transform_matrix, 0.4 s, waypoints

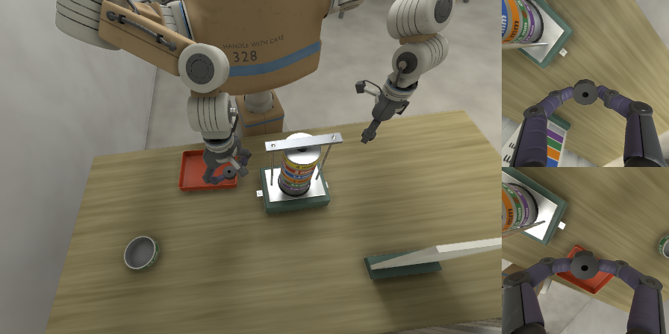R 427 -200 249, 0 0 -100, 34 -94 0, 29, tips 0 -24 129, 0 21 130. L 418 206 252, -1 0 -100, -59 81 0, 27, tips 0 22 145, 0 -22 146. Base. Camera 720 -190 774, -49 8 -87, 27 96 -6
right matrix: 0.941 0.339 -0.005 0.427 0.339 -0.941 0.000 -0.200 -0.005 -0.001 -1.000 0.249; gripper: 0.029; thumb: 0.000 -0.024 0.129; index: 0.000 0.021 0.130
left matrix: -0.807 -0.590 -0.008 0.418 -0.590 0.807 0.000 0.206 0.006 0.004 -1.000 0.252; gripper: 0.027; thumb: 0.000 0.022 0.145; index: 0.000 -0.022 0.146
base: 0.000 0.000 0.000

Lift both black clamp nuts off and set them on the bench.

right matrix: 0.990 -0.143 0.000 0.427 -0.143 -0.990 0.003 -0.199 0.000 -0.003 -1.000 0.109; gripper: 0.014; thumb: 0.000 -0.014 0.125; index: 0.000 0.003 0.121
left matrix: -0.812 -0.583 0.000 0.418 -0.583 0.812 -0.003 0.205 0.002 -0.002 -1.000 0.095; gripper: 0.013; thumb: 0.000 0.005 0.138; index: 0.000 0.004 0.135
